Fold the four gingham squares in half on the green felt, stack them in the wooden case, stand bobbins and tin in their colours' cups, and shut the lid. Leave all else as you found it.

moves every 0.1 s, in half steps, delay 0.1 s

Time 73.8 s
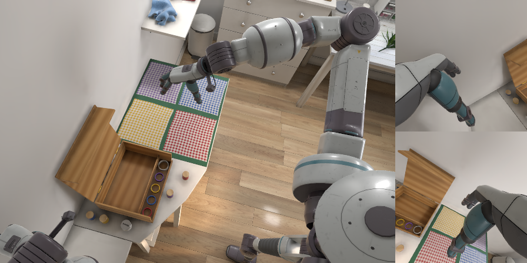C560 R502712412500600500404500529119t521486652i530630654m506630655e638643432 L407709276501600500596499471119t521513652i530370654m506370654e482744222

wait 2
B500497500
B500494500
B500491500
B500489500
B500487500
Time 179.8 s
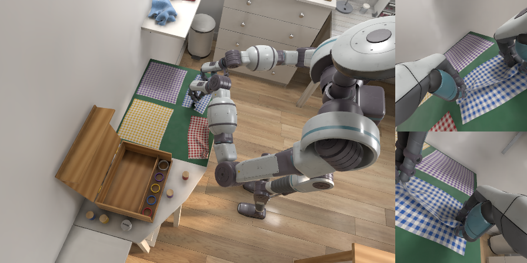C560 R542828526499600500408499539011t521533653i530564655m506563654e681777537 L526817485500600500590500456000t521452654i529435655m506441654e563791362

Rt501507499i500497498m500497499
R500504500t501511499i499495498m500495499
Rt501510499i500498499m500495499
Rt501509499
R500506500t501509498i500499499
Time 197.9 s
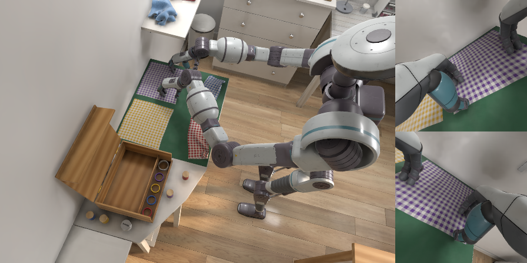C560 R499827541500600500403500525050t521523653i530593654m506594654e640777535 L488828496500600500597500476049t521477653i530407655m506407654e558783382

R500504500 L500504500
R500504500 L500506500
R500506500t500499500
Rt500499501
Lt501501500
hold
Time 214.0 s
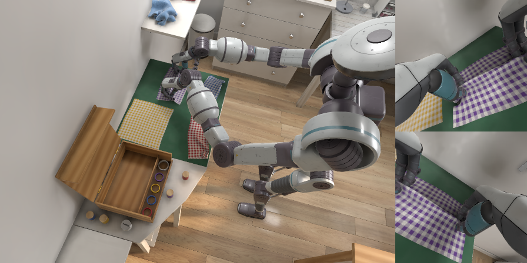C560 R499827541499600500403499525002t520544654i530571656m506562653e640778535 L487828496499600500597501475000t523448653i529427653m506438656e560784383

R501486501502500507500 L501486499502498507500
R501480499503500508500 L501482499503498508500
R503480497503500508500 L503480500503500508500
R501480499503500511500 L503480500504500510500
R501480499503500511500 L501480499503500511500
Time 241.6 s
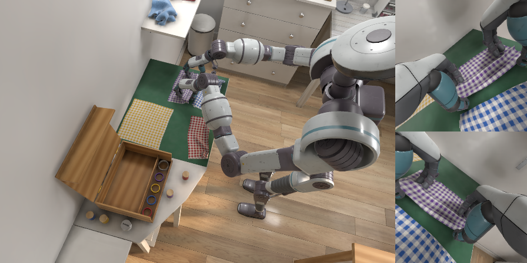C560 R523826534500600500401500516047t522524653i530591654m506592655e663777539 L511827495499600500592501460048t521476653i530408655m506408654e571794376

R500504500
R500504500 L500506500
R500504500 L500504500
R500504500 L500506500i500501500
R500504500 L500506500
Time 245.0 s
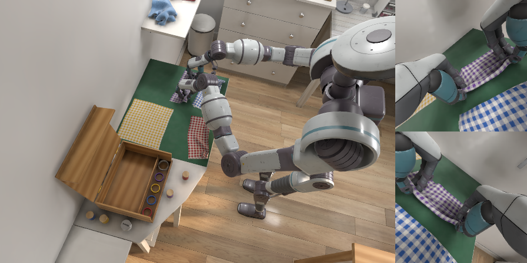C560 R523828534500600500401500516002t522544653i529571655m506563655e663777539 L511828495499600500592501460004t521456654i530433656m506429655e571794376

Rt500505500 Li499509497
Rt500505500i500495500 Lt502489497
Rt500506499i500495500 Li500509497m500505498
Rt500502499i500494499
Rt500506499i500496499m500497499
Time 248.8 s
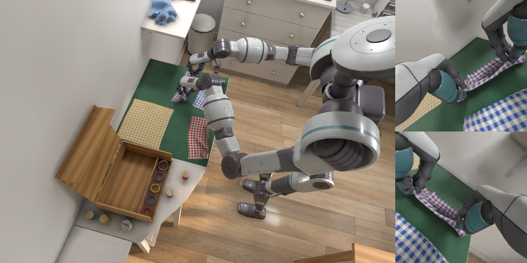C560 R521819534488599502402488515000t522548654i530565655m506561655e668776539 L510819495489599505591512460000t520454654i531436655m505432654e571795373

R493478504502500513500 L496478501504500513500
R492478503503500514500 L493478502504500513500
R490480504503500514500 L489480503506500511500
R489478503502500513500 L487480504507500513500e491498489
R486480503502500513500 L487480504507500513500
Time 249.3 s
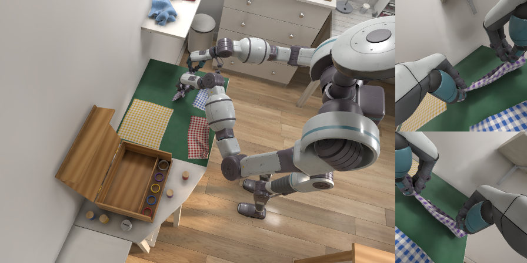C560 R519813535477597504404476515000t522548654i530565655m506561655e671777538 L507813496478597510589524461000t520454654i531436655m505432654e570795371

R485480505502500513500 L484480502504500513500
R485482505503500514500 L483482503504500513500t502490497
R485482507503500514500 L483482506504500513500
R485484505502500513500 L483484506506500511500
R483484506502500513500 L482484505506500511500
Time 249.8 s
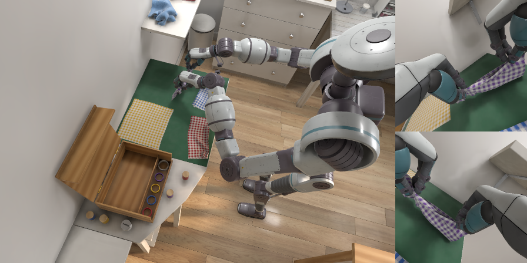C560 R514808536466594505407465514000t522548654i530565655m506561655e671779537 L503808497468594514586535463000t521454653i531436655m505432654e569794370

R480486506502500513500 L480486503504500510500
R479486507502500510500 L480486506504500510500
R476484508502500510500 L478484509504500510500
R476486508502500510500 L476486508504500510500
R476488508502500510500 L476488508503500508500
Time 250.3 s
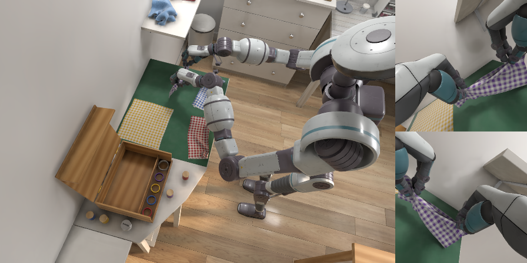C560 R508804538457590506411457514000t522548654i530565655m506561655e669781535 L497804499460590517582544464000t521454653i531435655m505432654e568793370

R473486508502500510500 L473488508503500508500e486490500
R473488508502500510500 L473488508504500507500
R473490508503500508500 L472490506504500507500
R476492508502502507500 L477492506504500507500
R482492507502502507500 L482492507504500507500
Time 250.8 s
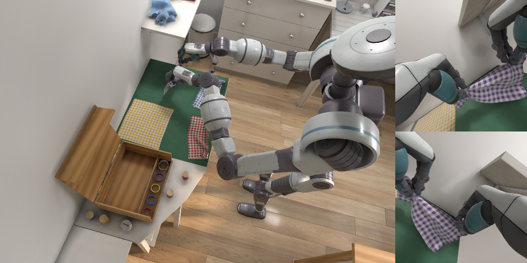C560 R501801540450587508415450513000t522548654i530565655m506561655e664782533 L490801501454587520579550466000t521454653i531435655m505432654e565791371

R487496504 L487496504501500504500
R492498503500500503500 L492496503
hold
L497500500501500501500
hold
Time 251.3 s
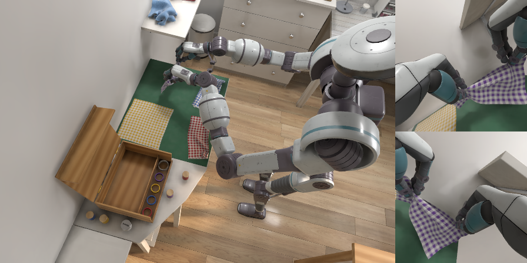C560 R499800541449585508416448514000t522548654i530565655m506561655e663783532 L487800502452585521578552466000t521454653i531435655m505432654e564791372

hold
hold
R500500500
hold
hold
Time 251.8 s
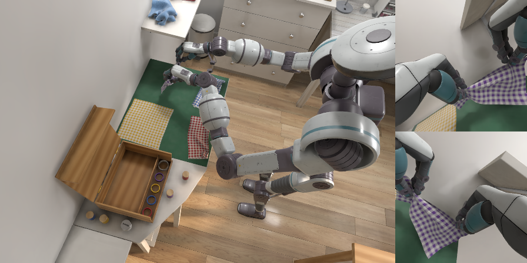C560 R499800540449585508416448514000t522548654i530565655m506561655e663783532 L487800502452585521578552466000t521454653i531435655m505432654e565791372

hold
hold
hold
R496502501 L497502500
R490502502 L492504503
R482506505 L483506506
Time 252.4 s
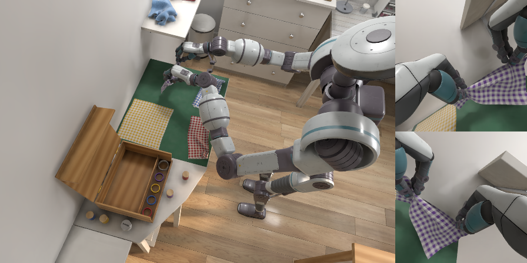C560 R498800541449585508416448514000t522548654i530565655m506561655e662783532 L487801502452585521578552466000t521454653i531435655m505432654e564791372

R476508508 L476508508
R472512509 L472512506e486488506
R472514509 L470514508
R473514508 L472514506
R477516506 L477516506
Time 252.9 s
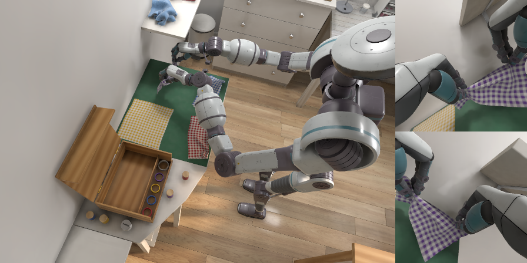C560 R491803543449585508416448514000t522548654i530565655m506561655e655783532 L480804504452585521578552466000t521454653i531435655m505432654e562788374

R486518503 L486516503499500499500
R494516503500500497500 L496518501497500497500
R503518500500500494500 L503516500497500494500
R508518500498500493500 L507518498497500494500
R511520497498500493500 L511518497498500493500
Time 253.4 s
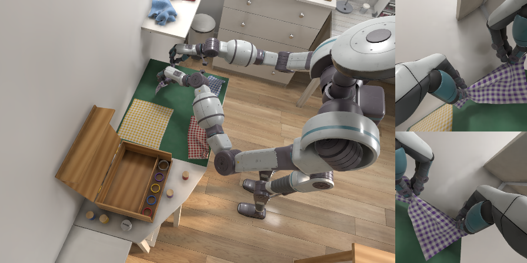C560 R490808543451587508414451514000t522548654i530565655m506561655e653783532 L479808504455587519580549465000t521454653i531435655m505432654e562788375

R514518497500500492500 L515520495497500492500
R514518494500500492500 L515518495497500492500
R514516494498500490500 L514516497496500493500
R513516496497500489500 L513516496496500490500
R511512497497500489500 L511512497494500489500
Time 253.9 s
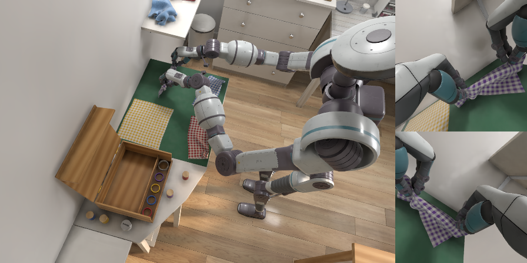C560 R494813542458591507410458514000t522548654i530565655m506561655e655782533 L483813503461591517583542464000t521454653i531435655m505432654e563789375

R511512497498500487500 L511512497496500487500e493494502
R511512497498500487500 L513512498494500489500
R511510497498500487500 L511510497494500489500
R511512497498500487500 L511510497494500489500
R511510497498500487500 L510510496496500487500
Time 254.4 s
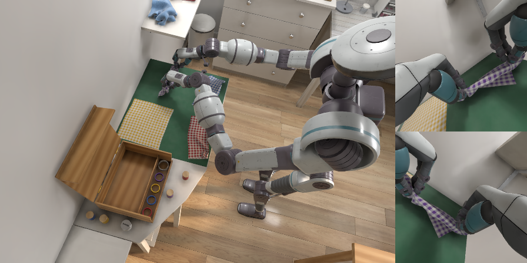C560 R497816541468595505406468515000t522548654i530565655m506561655e654780535 L486816502470595512587532462000t521454653i531435655m505432654e563788376

R508510497498500487500 L508512497496500487500
R506510497497500486500 L507512498496500487500
R504512499497500486500 L506512500493500487500
R504512499497500486500 L504512499493500487500
R504512499497500486500 L503510500494500486500
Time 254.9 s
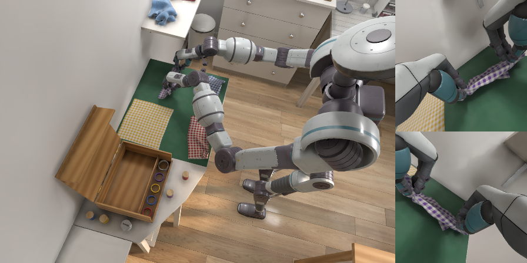C560 R500819540480598504403479515000t522548654i530565655m506561655e651778536 L489819501481598508590520461000t521454653i531435655m505432654e562787379

R501512499497500486500 L501512499494500486500
R501514499498500484500 L500512500494500486500
R501512499498500484500 L503512500494500486500
R500512500497500486500 L501510501494500486500
R500510500497500489500 L500510500494500489500
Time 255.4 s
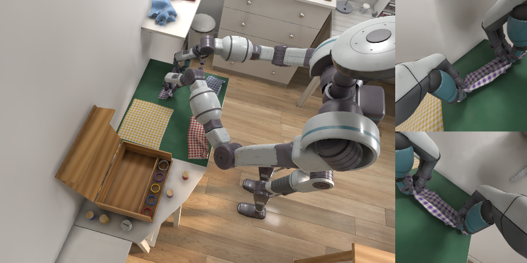C560 R501822540492600501402492516000t521548654i530565655m506561655e645777537 L490822501494600503592507461000t521454653i531435655m505432654e561785383

R500508500498500490500 L500508500496500493500
R500506500500500492500 L500506500497500494500e486490500
R499502499 Le480486495
L497500500500500497500
hold
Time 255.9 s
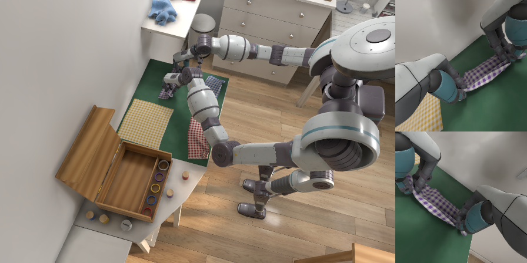C560 R501823540498600501401498516000t521548654i530565655m506561655e643776537 L490824501498600501592502460000t521454653i531436655m505432654e558782383

hold
hold
hold
R499500501
hold
Lt501497498i499500499m500497500
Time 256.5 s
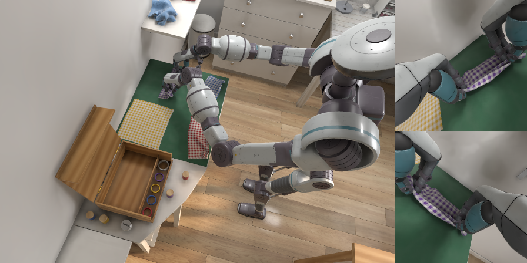C560 R501823540498600501401497516000t521548654i530565655m506561655e642776537 L490824501498600501592502460000t521454653i531435655m505432654e558782383

Lt501509500i499486501m500487501
Lt501517500i499484499m501487499
Lt501518501i500481500m501486500
Lt500512500i500486499m500489500
hold
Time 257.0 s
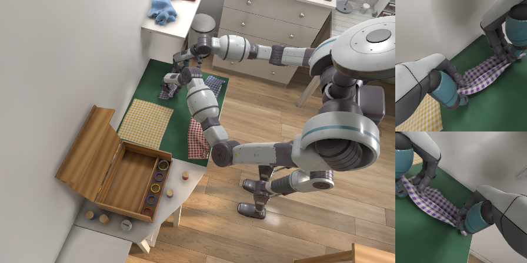C560 R501823540498600501401497516000t521548654i530565655m506561655e642776537 L490824501499600501592502460035t522471654i530416655m506415654e558782383

Lt500501500
Lm500499500
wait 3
L500502500
hold
hold
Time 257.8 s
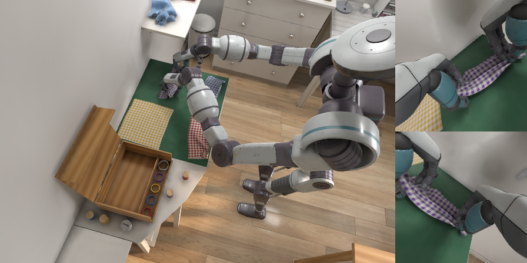C560 R501823540498600501401497516000t521548654i530565655m506561655e642776537 L490824501499600501592502460040t522472654i530412655m506412654e558782383

hold
L500502500
hold
hold
hold
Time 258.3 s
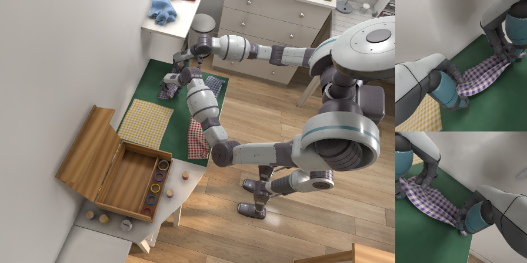C560 R501823540498600501401497516000t521548654i530565655m506561655e642776537 L490824501499600501592502460040t522472654i530412655m506412654e558782383

L500502500
hold
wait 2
L500494500t500501500i500499500m500499500
L500488500t500503500i500497500m500497500
L500480500
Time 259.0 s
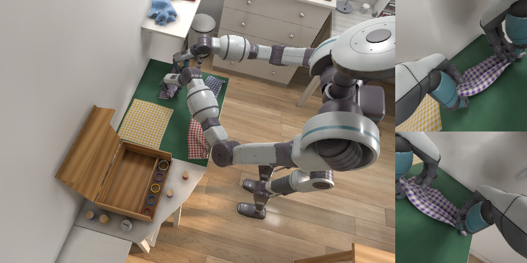C560 R501824540498600501401497516000t521548654i530565655m506561655e642776537 L490824501498600501592502460040t522472653i530411655m506411654e558782383

L499474499
L500466497
L500460497
L500462497
L499462496
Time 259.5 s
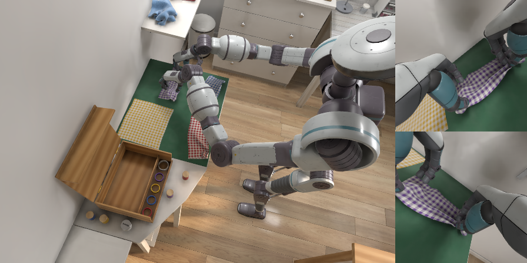C560 R501823540498600501401497516000t521548654i530565655m506561655e642776537 L490816500498600501592502460045t521475653i530409655m506409654e556781383

L497466492e484490493
L497468486
L495472479
L494474472499500499500
L494474466
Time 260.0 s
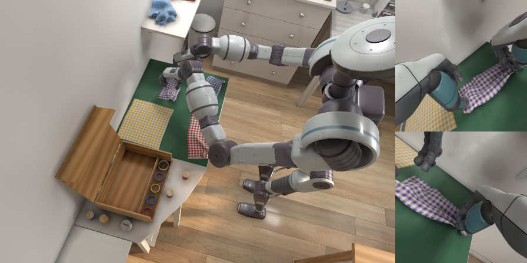C560 R501824540498600501401497516000t521548654i530565655m506561655e642776537 L489808497498600501592502460045t521475653i530409655m506409654e554780380

L494476461499500499500
L492480456
L492484456
L492488459
L494492466
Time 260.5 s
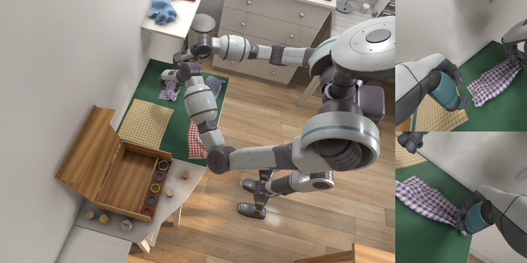C560 R501823540498600501401497516000t521548654i530565655m506561655e643776537 L487802487499600500592501460045t521475653i530409655m506409654e552781372

L494496475499500499500
L497500483
hold
L500500497
hold
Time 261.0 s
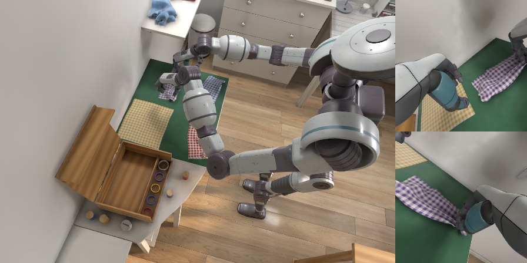C560 R501823540498600501401497516000t521548654i530565655m506561655e643776537 L486802482500600500592500460045t521475653i530409655m506409654e552781369

hold
R501498499 L500500500501500499500
R504496499 L500498497
R506490497500500503500 L501498493504500499500
R506486494500500506500 L501496490504498499500
R508482491500500508500 L501496484507498498500e502504480
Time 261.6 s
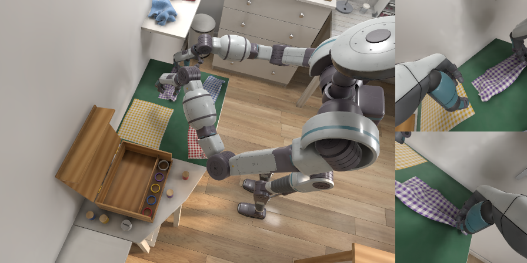C560 R502822539496600501401496516000t521548654i530565655m506561655e644776537 L486801481501600502592500461045t521475653i530409655m506409654e552782368

R510478490502502510500 L501494484508498497500e501504476
R512476487502502510500 L501496482510498496500
R511476486502502510500 L502496483510498496500
R511474486502502510500 L501494482510498496500
R511476486502500510500 L502494483510498496500
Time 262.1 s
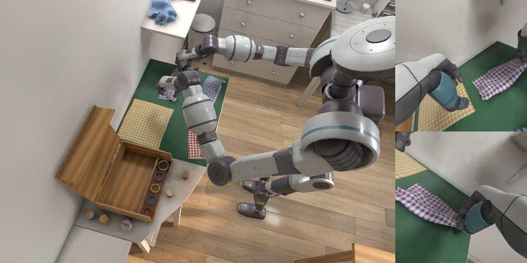C560 R504816536487599502402487517000t522548654i530565655m506561655e651777538 L487800477504599510593501463045t521475653i530409655m506409654e554784362

R511476483502500510500 L502496483510498496500e504506473
R511474483502502510500 L501496482510498496500e498502468
R509474479500502508500 L501496482510498496500e501502467
R509476476 L504498482510498496500
R508474474500502503500 L504498484511498494500
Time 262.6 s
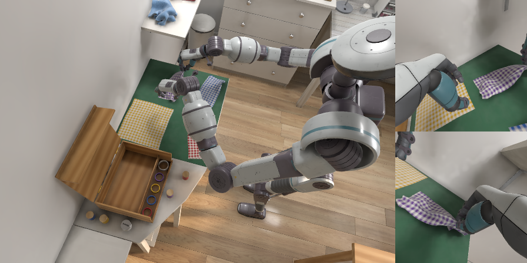C560 R506809531480598503404479518000t522548654i530565655m506561655e656778537 L488799473507598519593500464045t521475653i530409655m506409654e555785355

R509474473500502503500e506502500 L502498483510500496500
R509476467501502504500e507504498 L501498482510498496500
R508474466 L502498483510498496500
R508476463500500503500 L504498484510498496500
R506474465500500503500 L502498483511498497500
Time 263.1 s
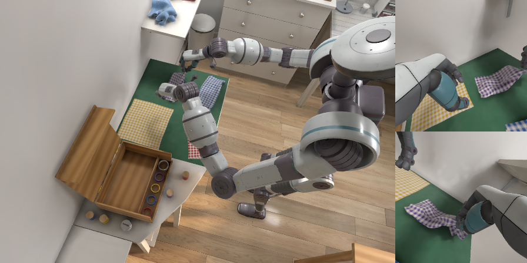C560 R508802523477597504405476519000t522548654i530565655m506561655e657779536 L489798469510595528594500466045t521475653i530409655m506409654e558788349

R508474466500502503500 L504500484513498496500
R505472466501502504500 L504500484513498496500
R505472466 L502498483513500496500
R504474467500500503500 L505502483513500496500
R502472472500502503500 L504498482513498496500
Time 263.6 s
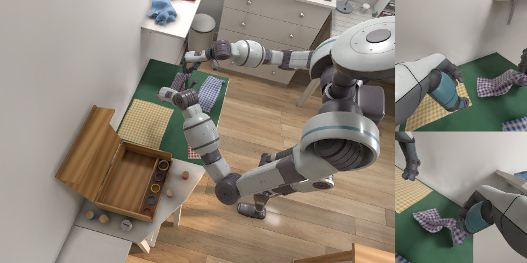C560 R510796515474596505406473520000t522548654i530565655m506561655e657782534 L490797465513591538594501467045t521475653i530409655m506409654e563792343

R501470473 L505500483511498494500
R500470477500502503500 L504500484511498494500
R498470482501500504500 L504500484513498496500
R497470486 L505502486513498496500
R497466486501500501500 L504500484513498496500
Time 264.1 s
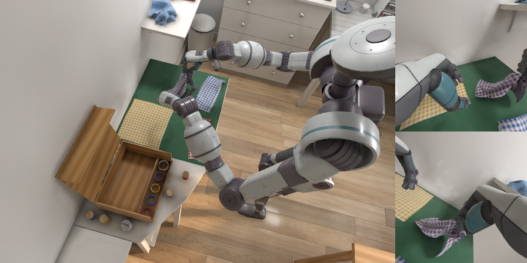C560 R510788510471596506407470521000t522548654i530565655m506561655e654783532 L491797461516586548595500468045t521475653i530409655m506409654e568795338

R496464487500502503500 L504500484513498496500
R496466487 L504502484513498496500
R496466487 L504500487513500496500
R496462487501500501500 L504500487511500497500
R497464489501500501500 L503500486511498497500
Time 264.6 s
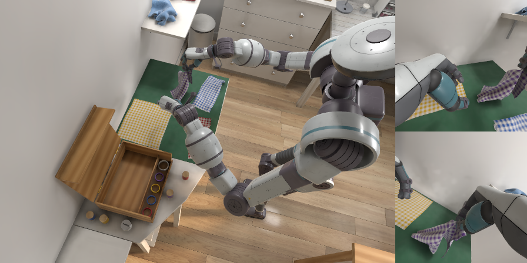C560 R509779506470595507407469522000t522548654i530565655m506561655e649782532 L492797458518580557595500469045t521475653i530409655m506409654e572797334

R497462489501500504500 L503500486513498496500
R497462489 L503500489514500494500
R497462489500502503500 L503500489515500495500
R498460490500502503500 L500500489517500494500
R498460490 L503502489517500494500
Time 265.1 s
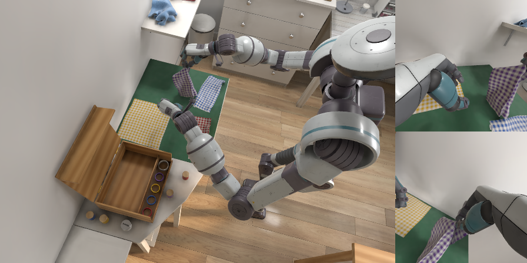C560 R508769504467594507409466522000t522548654i530565655m506561655e644781532 L493797456521571567595500470045t521475653i530409655m506409654e578799330

R497458492501500501500 L500498489515500495500
R497458492500500503500 L503500489515500495500e517504480
R497458492500502503500 L500500489517500494500
R498458493 L500500489517500494500
R497454494501500501500 L500498492517500494500
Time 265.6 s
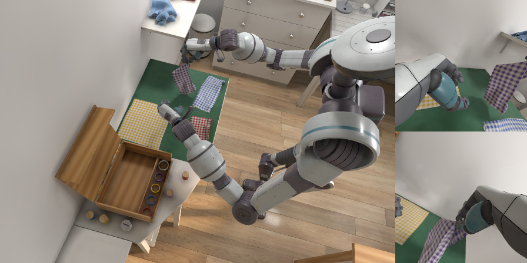C560 R507758502465593508409464523000t522548654i530565655m506561655e638779533 L493796453524560576595500470045t521475653i530409655m506409654e582801326

R499456496501500501500 L500500492515500495500
R500456497501502504500 L500498492515500495500
R500460497 L500500492515500495500
R499464499 L501500493513498496500
R499470499 L500500494510498496500
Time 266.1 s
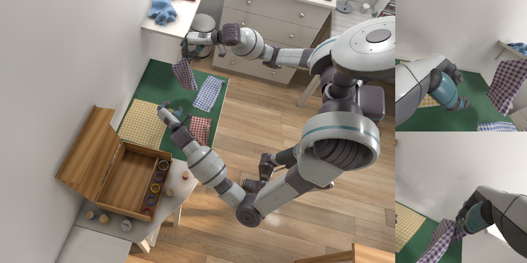C560 R507747501463593509410462523000t522548654i530565655m506561655e632776533 L494795451526549583595500470045t521475653i530409655m506409654e586802324

R500480500 L500498497507500498500
R500486500e496490507 L499498499504500499500
R500494500e502494507 L500500500503500500500
R500496500500500503500
hold
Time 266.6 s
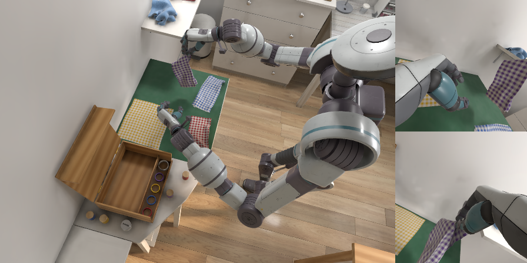C560 R507744501463592509411462523000t522548654i530565655m506561655e630774534 L494795451526545585596500470045t521475653i530409655m506409654e587802324

hold
hold
hold
hold
hold
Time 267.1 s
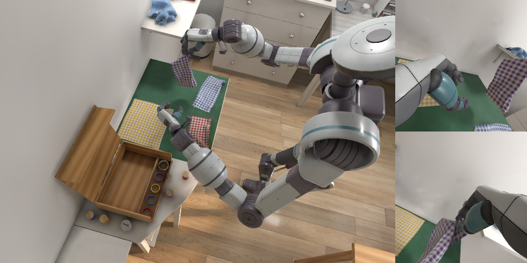C560 R507744501462592509411461523000t522548654i530565655m506561655e631775534 L494795451526545585596500470045t521475653i530409655m506409654e587802324

hold
hold
hold
hold
hold
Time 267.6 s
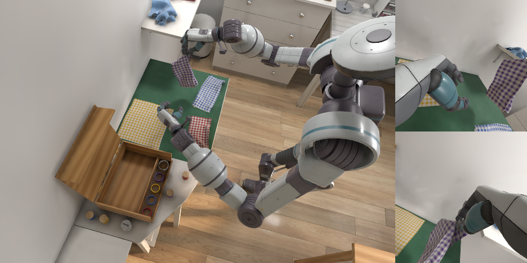C560 R507744501462592509411461523000t522548654i530565655m506561655e631775534 L494795451526545585596500470045t521475653i530409655m506409654e587802324

hold
hold
hold
hold
hold
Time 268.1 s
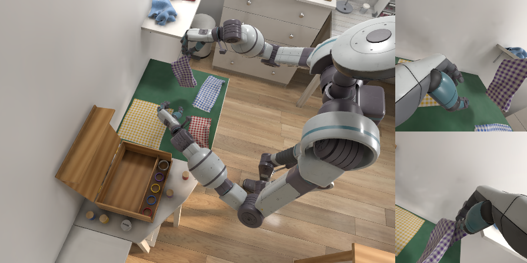C560 R507744501462592509411461523000t522548654i530565655m506561655e631775534 L494795451526545585596500470045t521475653i530409655m506409654e587802324

hold
hold
hold
R500500500500498500500
R500500500500496500500
R501500501500494500500 L500500500501500499500
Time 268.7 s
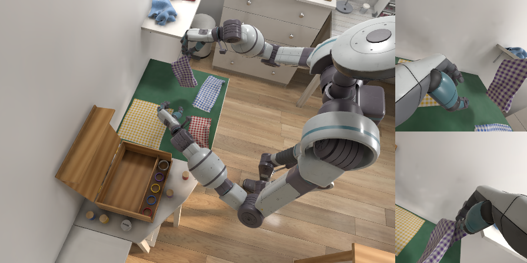C560 R507744501462592509410461522000t522548654i530565655m506561655e631774535 L494795451526545585596500470045t521475653i530409655m506409654e587802324

R501498501500492500500 L501500501
R501498501500488500500 L504500501501500499500
R501498501500486500500 L504500501503500500500
R501498501499484499500 L503500503504500499500
R501498501500482497500 L503502503
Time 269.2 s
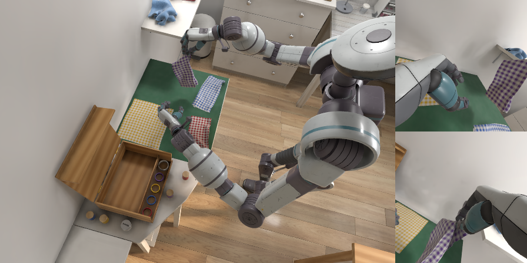C560 R507744501462592505408462513000t521548654i530565655m506561655e634773537 L494795452527543586596500470045t521475653i530409655m506409654e588803324

R501496501501482499500 L503500503503500500500
R501498501500484500500 L503502503503500500500
R501498501500484500500 L503500503504500499500
R501498501500482500500
R501496501500482500500 L504500501504500499500
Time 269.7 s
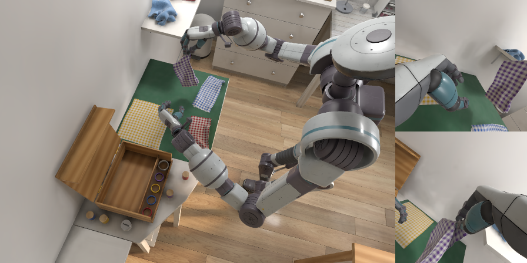C560 R507743501462593500407462498000t521548654i530565655m506561655e637769541 L495795452527541587596500470045t521475653i530409655m506409654e589803324

R501496501499482499500
R501496501499484499500 L503502503504500499500
R501496501500484500500 L503500503
R501500501500482500500
R501498501500482500500 L504500501503500500500
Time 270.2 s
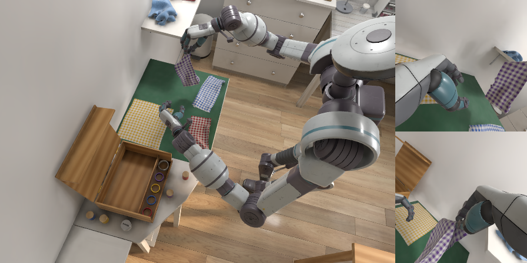C560 R508742501463593494408463484000t521548654i530565655m506561655e639766544 L496795453527538588596500470045t521475653i530409655m506409654e590804324

R501498501500482500500 L503500503504500499500
R501498501500484500500 L504500504
R501498501499484499500 L503500503504500499500
R500496500499482499500 L504500501
R499498501500482500500 L504502501504500499500
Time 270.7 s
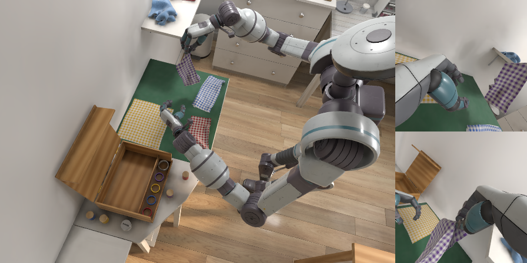C560 R508742501465593489412463470000t521548654i530565655m506561655e640763547 L497795453528535589596500470045t521475653i530409655m506409654e592804325

R500498503500484500500 L503500503
R501498501501484499500 L503502503
R501496501501482499500 L503500503503500500500
R500498500499482499500 L503500503504500499500
R500500503499484499500 L504502501
